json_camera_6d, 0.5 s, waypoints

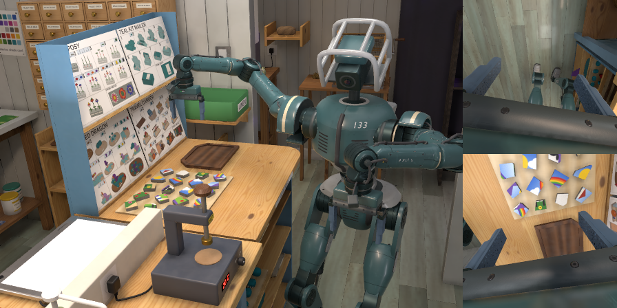R -169 -149 1873, 6 92 39, -94 -8 33, 110. L 316 198 1220, 5 92 39, -82 -18 54, 110. Base. Camera 886, -5 -92 -39
{"right": {"position": [-0.169, -0.149, 1.873], "rotation": [-0.336, 0.382, -0.861, -0.940, -0.080, 0.331], "gripper": 0.110}, "left": {"position": [0.316, 0.198, 1.220], "rotation": [-0.570, 0.349, -0.743, -0.820, -0.184, 0.542], "gripper": 0.110}, "base": [0.000, 0.000, 0.000]}

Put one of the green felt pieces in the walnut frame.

{"right": {"position": [-0.183, -0.109, 1.867], "rotation": [-0.232, 0.387, -0.892, -0.971, -0.042, 0.234], "gripper": 0.059}, "left": {"position": [0.316, 0.198, 1.220], "rotation": [-0.571, 0.349, -0.743, -0.819, -0.184, 0.543], "gripper": 0.110}, "base": [0.000, 0.000, 0.000]}
